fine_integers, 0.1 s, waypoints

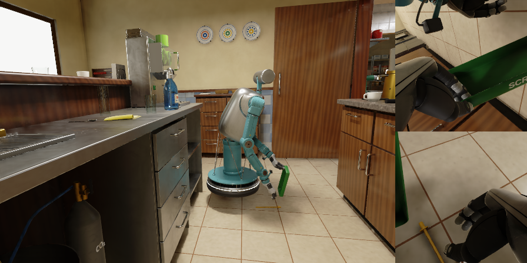R 317 -179 157, 11 58 -81, 47 -74 -47, 36, tips 15 22 124, 21 72 125, 4 72 125. L 423 -102 361, 87 6 -48, 9 95 28, 0, tips 15 -39 124, 21 -52 125, 5 -52 124. Base. Camera 22 -2012 1026, -16 97 -18, 99 16 -4
31712,-17933,15679,-24750,-5763,-3371,3583,1488,2155,12406,2094,7229,12523,366,7249,12526,42318,-10203,36057,2744,20633,2388,0,1499,-3901,12408,2123,-5181,12469,495,-5233,12439,0,0,0

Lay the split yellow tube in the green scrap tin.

31697,-17955,15692,-24712,-5837,-3339,3566,1501,2129,12408,2091,7235,12520,369,7256,12522,42299,-10200,36142,2625,20634,2429,0,1554,-5405,11835,1967,-4235,12044,494,-4557,12052,-283,1973,-1383
